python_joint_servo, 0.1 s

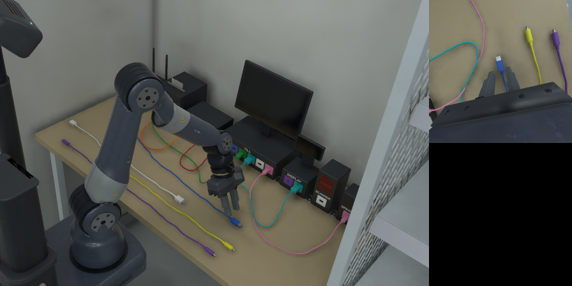R joints 18 26 105 -29 47 93, 407 -199 848, -1 -37 -93, -100 3 0, 26. Torso joints 401. Base. Camera -528 -834 1969, 62 48 -61, 66 -75 8
arm.servo_j([0.321, 0.449, 1.828, -0.509, 0.813, 1.623])
arm.gripper.move(0.026)
torso.move(0.401)
base.move(0.000, 0.000, 0.000)

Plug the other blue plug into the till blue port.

arm.servo_j([0.340, 0.504, 1.832, -0.539, 0.765, 1.672])
